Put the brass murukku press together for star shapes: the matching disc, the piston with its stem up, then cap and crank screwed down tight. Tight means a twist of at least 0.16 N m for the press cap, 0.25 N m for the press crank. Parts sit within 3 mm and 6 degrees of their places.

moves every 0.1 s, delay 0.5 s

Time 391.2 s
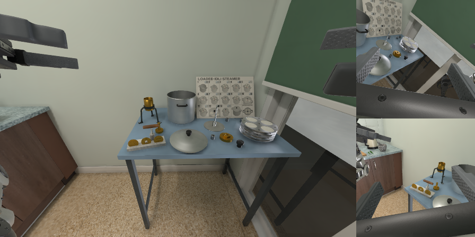C528 R538500283424507565561474575110e616558242 L456500309583517554556471422110e391560289

hold
R500498500 L500498500
R500493500e500493500 L500493500e500493500
R500487500e500487499 L500487500e501487500
R500481500e500481499 L500481500e501481500
R500477500e500477501 L500477500e499476500
R500473500e500473503 L500473500e497473499
R500474500e500474502 L500474500e498474499
R500477500e500477500 L500478500e500478500
R500480500e500480499 L500480500e501480501
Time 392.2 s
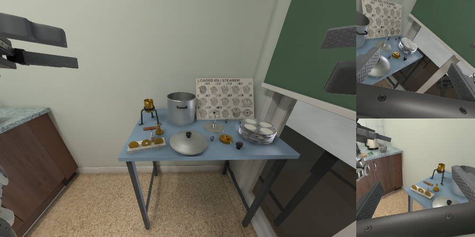C528 R538500283424507565561474575110e616559242 L456500309583517554556471422110e391561289

R500480500e500480499 L500480500e501480501
R500478500e500478500 L500478500e500478500
R500478500e500478500 L500478500e500478500
R500479500e500479500 L500478500e500478500
R500479500e500479500 L500479500e500479500
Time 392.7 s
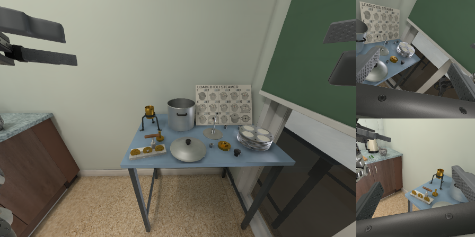C528 R538498284424507565561474575110e616557242 L456498309583517554556471422110e390559289

R500479500e500479500 L500479500e500480500
R500479500e500479500 L500479500e500480500
R500482500e500482499 L500482500e501482500
R500487500e500487497 L500487500e503488501
R500493500e500493497 L500494500e503494501
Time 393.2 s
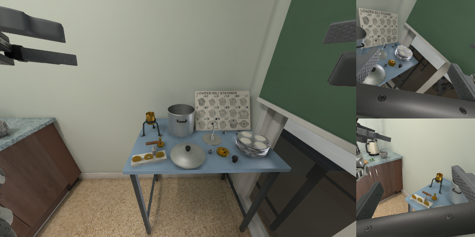C528 R538498284424507565561474575110e616557242 L456498309583517554556471422110e390559289

L500498500
hold
hold
hold
R499510505498501499500
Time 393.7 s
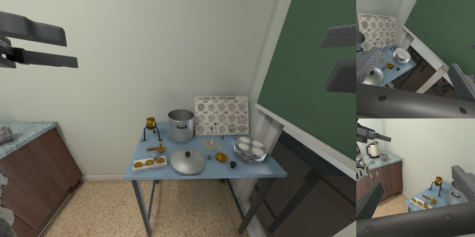C528 R538500283424507565561474575110e616558242 L456500309583517554556471422110e391560289

R497522511496503499500
R495534517493505498500
R494543521491506498500
R493548523491506497500
R493549523490506497500
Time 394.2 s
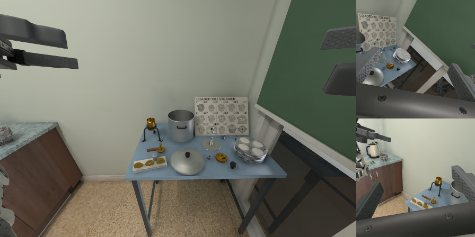C528 R538501284425508565562474574110e616558241 L456500309583517554556471422110e391560289

R493548522490506497500
R493548522490506497500
R494548523490506497500
R494548523490507497500
R494548522491507497500
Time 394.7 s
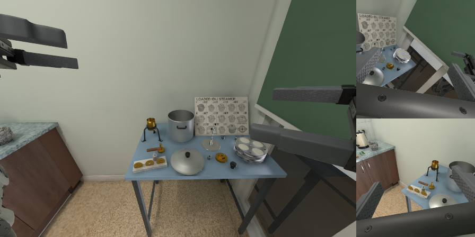C528 R534524295432521570568483571110e614567238 L456500309583517554556471422110e391560289

R493548522491506497500
R493548522490506497500
R493548522490506497500
R494548522491506497500
R494547521491506498500
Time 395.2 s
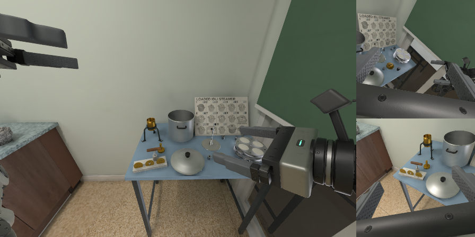C528 R531550307442538572576491565110e608577238 L456500309583517554556471422110e391560289

R495538517492506498500
R497527512494504498500
R498514506
hold
hold
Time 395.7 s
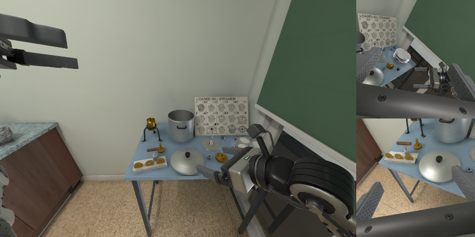C528 R527576319452553570582498557110e600585241 L456500309583517554556471422110e391560289

hold
hold
B500500501
B504500508
B510500521
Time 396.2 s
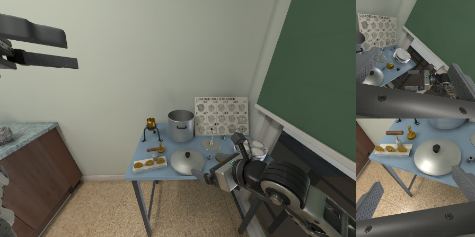C528 R526584323456557569584500554110e597587242 L456500309583517554556471422110e391560289

B517501536
B523501550
R499500501 L499500501 B528501560
L499500500 B532502568
B534502572
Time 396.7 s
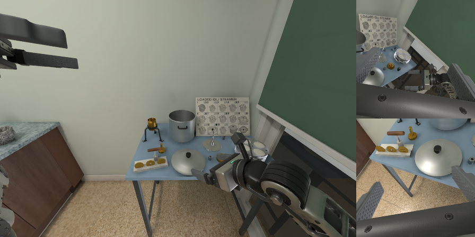C528 R526584323456557569584500554110e597587241 L456500309583516554556471422110e391560290

B534502573
R499500500 B532502569
B529502563
B525502554
L500500500 B520501543
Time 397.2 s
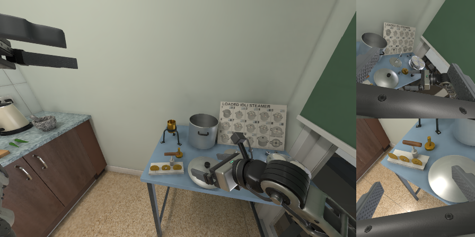C528 R526584323456557569584500554110e597587242 L455500309583517554556471422110e391560289

R501500499 B513500528
B506500513
L501500499
R501499499
hold
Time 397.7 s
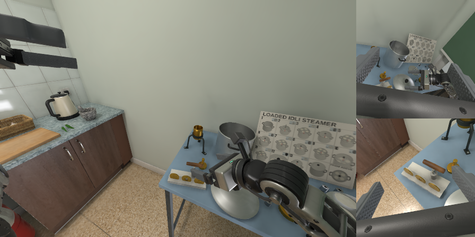C528 R525584323456557569584500554110e597587242 L455500309583517554556471422110e391560289

hold
hold
R499502500500497497460
R498505501501494494460
R497507502502491490460
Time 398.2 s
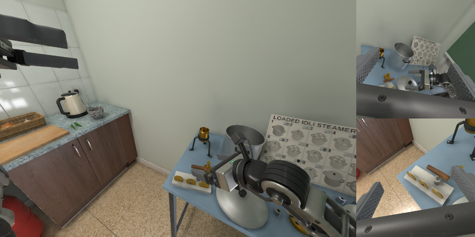C528 R526584323456557569584500554110e597587242 L456500309583517554556471422110e391560289

R497509502502489488480
R496510502502488486500
R496511502502487486500
R496510502502487486500
R497510502502487486500
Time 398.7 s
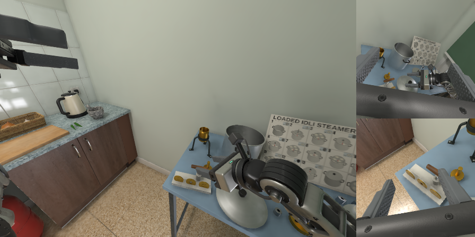C528 R525585323455560566579492561055e598585244 L456500309583517554556471422110e391560289

R497510502502487486500
R497510502502487487500
R497510502502488487500
R497510502502487486500
R497510502502487486500
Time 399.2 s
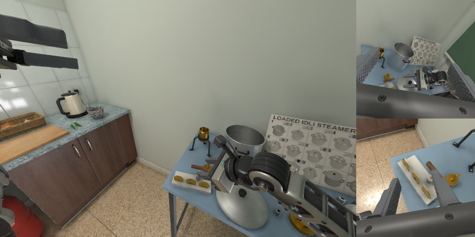C528 R523590324457568559560473575050e599580248 L456500309583517554556471422110e391560289

R497510502502488486500
R497510502502488487500
R498510503502487487500
R498510502502487486500
R497509502502487486500
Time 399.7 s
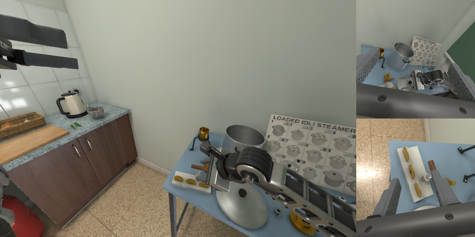C528 R522596325462577552531458585050e598575254 L456500309583517554556471422110e391560289

R497509503503487486500
R498509503503488486500
R498509503502488486500
R498509503502487487500
R498510503502487487500
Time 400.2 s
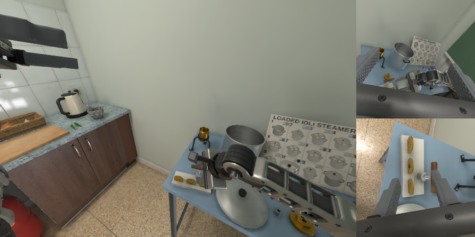C528 R520602327472584547495450587050e594569261 L456500309583517554556471422110e391560289

R497510503502487486500
R498509503502488486500
R498508503502488486500
R498509503502487486500
R497509503502487486500
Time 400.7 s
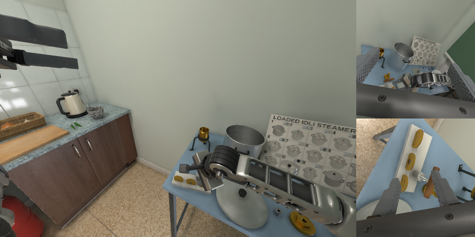C528 R519607328483588545462452579050e590565266 L456500309583517554556471422110e391560289

R497509503502487487500
R498508504502487487500
R498509504502488486500
R498508504503488486500
R497508503503487487500
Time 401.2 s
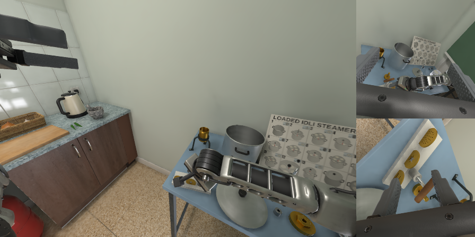C528 R518612330496589546433463565050e584561271 L456500309583517554556471422110e391560289

R497508503502487487500
R498508504502487486500
R497508504502488486500
R497507503502490489500
R498505502501493493500
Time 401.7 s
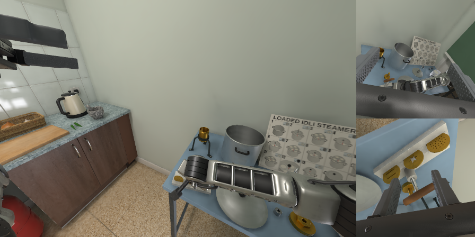C528 R517616332506586550415478547050e579558274 L456500309583517554556471422110e391560289

R500502501500496496500
hold
hold
hold
R501506502
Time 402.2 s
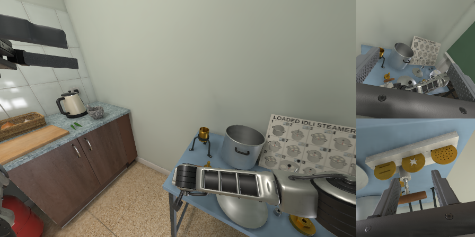C528 R515620334514582555404498527050e572556277 L456500309583517554556471422110e391560289

R502513504
R502520505
R501522505
R502520505
R502516505
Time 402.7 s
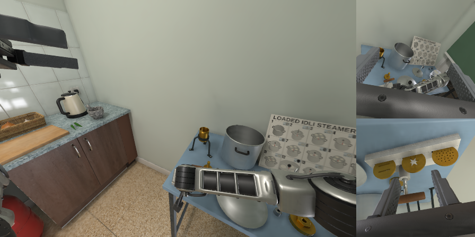C528 R515621334514582555403500525050e571556277 L456500309583517554556471422110e391560289

R501511504
R500508502
R500505501
hold
R500500500501501500500
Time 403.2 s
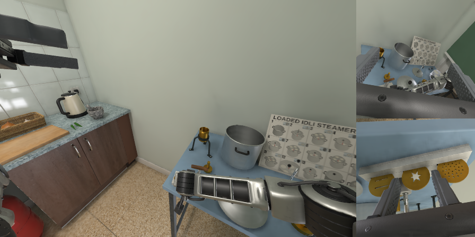C528 R516631337515582555403500525050e569560276 L456500309583517554556471422110e391560289

R500499500501501500493
R500500500500500500500
hold
hold
R500500500500500500495
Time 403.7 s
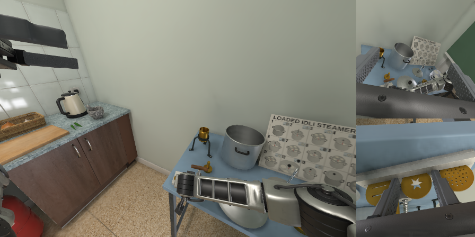C528 R516634338514582555403500525050e568562276 L456500309583517554556471422110e391560289

hold
hold
R500488500
R502476500500501501500e510490501
R510469498498504505500e519486500
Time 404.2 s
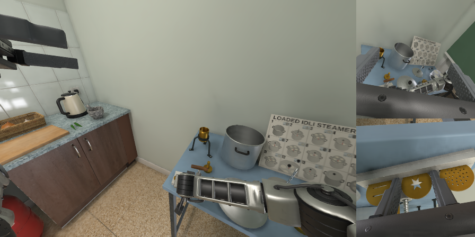C528 R516634338515582556403500525046e568562276 L456500309583517554556471422110e391560289

R518468496496508509500e528486496
R524474496494510512500
R527482496494511513500
R527486495494512513500
R527486495493512513500
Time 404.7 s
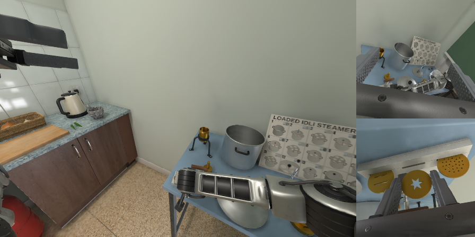C528 R518626337514583554404497528046e572558276 L456500309583517554556471422110e391560289

R527486496493512513500
R527486496494512514500
R527486495494512514500
R527486495494512513500
R527486495494512513500
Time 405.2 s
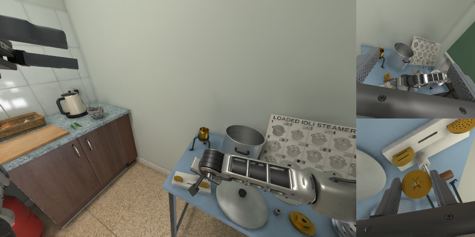C528 R530616335504590544413482546046e586555272 L456500309583517554556471422110e391560289

R527486496494512513500
R526486496493511514500
R526485496493511514500
R527485496494512513500
R527485496494512513500
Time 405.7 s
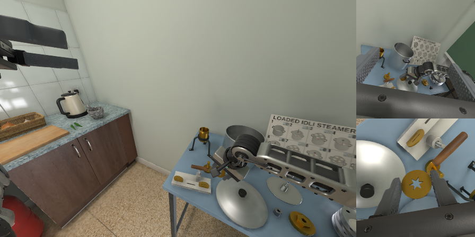C528 R545608332490593534432468566046e600554263 L456500309583517554556471422110e391560289

R526485496494512513500
R526485496494512513500
R527486496493512514500
R527486496493511514500
R527487497494511513500
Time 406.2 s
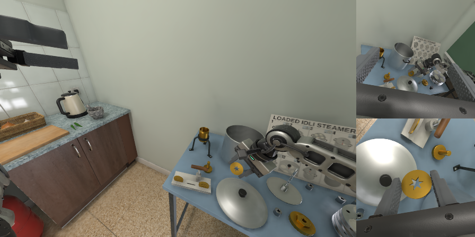C528 R560600330473592527458463583046e610553254 L456500309583517554556471422110e391560289

R528489497494512513500
R528491496494512513500
R529491497494512513500
R529493497494512513500
R529495497494512514500
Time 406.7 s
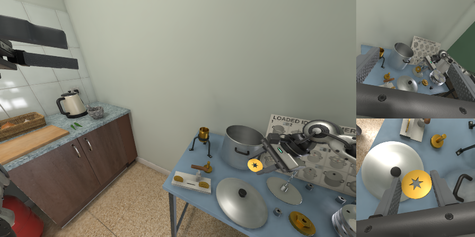C528 R575591328454585524489467594046e616552244 L456500309583517554556471422110e391560289

R530497497494511514500
R531497497494511513500
R530498497493512513500
R529498497493512513500
R524499498495509510500
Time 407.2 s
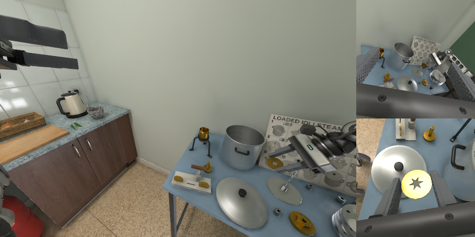C528 R591587326439574527518479596046e619553240 L456500309583517554556471422110e391560289

R518499499497506507500
R509499500498504504500
hold
hold
hold
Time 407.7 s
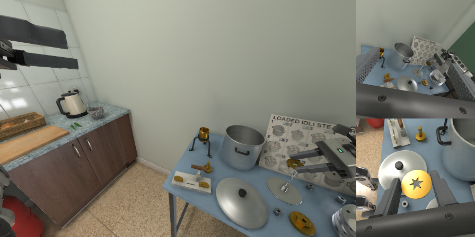C528 R607586325429562533540497592046e618554240 L456500309583517554556471422110e391560289

hold
B504500508
B511500521
B519501537
R499501503500499500500 L500501502 B527501550
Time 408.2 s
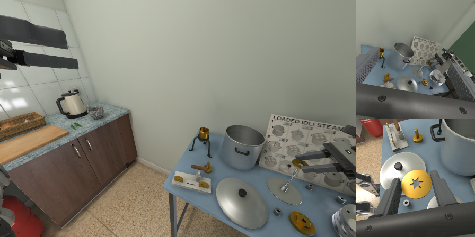C528 R609586325428560534543500590046e618554240 L456500309583517554556471422110e391560289

B533502560
L499500501 B536502567
B538502572
B538502573
B537503569
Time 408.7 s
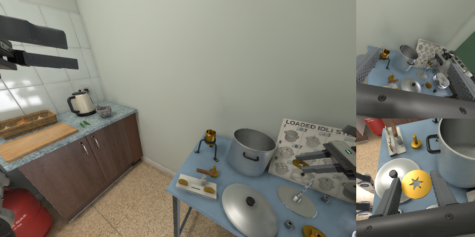C528 R609586325428560534543500590046e618554241 L456500309583517554556471422110e391560289

B533503562
B528502553
B521501541
B514500527
L501500499 B506500512
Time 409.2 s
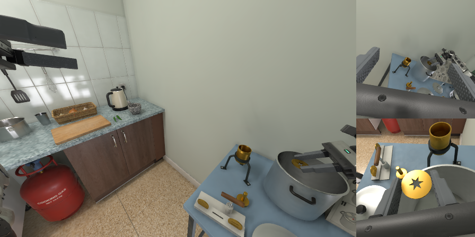C528 R609586325428560534542500591046e618554241 L455500309583517554556471422110e391560289

R501499498
hold
R500500499
hold
hold
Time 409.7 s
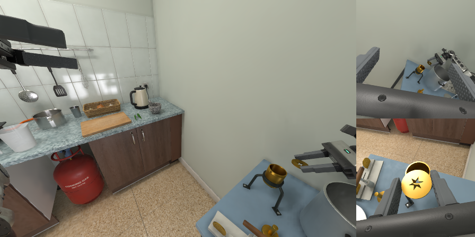C528 R609586325428560534542500591046e618554241 L455500309583517554556471422110e391560289

hold
R495504502
R489509505
R482514508500499500500
R479518510
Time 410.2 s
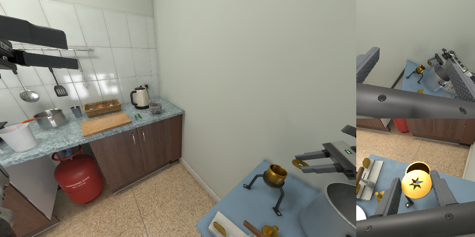C528 R609586324428560534543500590046e618554240 L456500309583517554556471422110e391560289

R480519510
R484518507
R492513504
R497508501
hold
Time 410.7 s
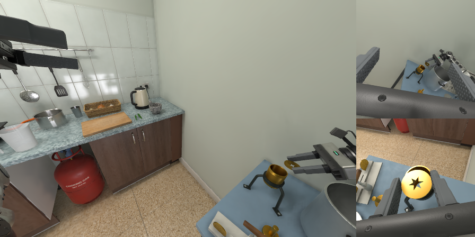C528 R602591328427560533542500591046e616557242 L456500309583517554556471422110e391560289

R500501500
hold
hold
R501499500
hold
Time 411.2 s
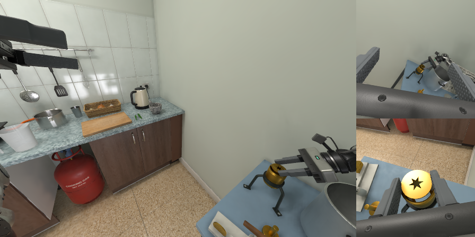C528 R598598330427560533542500591046e615560243 L456500309583517554556471422110e391560289

hold
hold
R500500500500499500512
hold
hold
